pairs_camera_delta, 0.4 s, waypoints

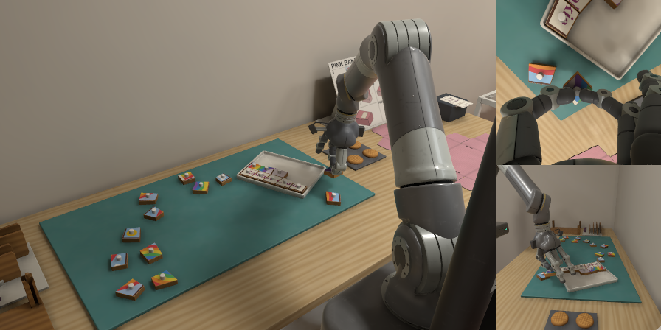R 270 7 1411, -8 81 57, -3 -58 82, 5, tips 0 -17 158, 30 100 174, 0 11 160, -30 98 175. Base. Camera 806, 0 -86 -51

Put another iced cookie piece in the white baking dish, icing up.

position x=-49 y=-7 z=+11 rotation rx=-1.2 ry=+27.9 rz=+17.0 grip=-5 thumb thumb_x=+0 thumb_y=+6 thumb_z=-3 index index_x=+0 index_y=-6 index_z=+3 middle middle_x=+0 middle_y=-8 middle_z=-4 ring ring_x=+0 ring_y=-4 ring_z=+2 | base forward=+0 left=+0 turn_left=+0.0
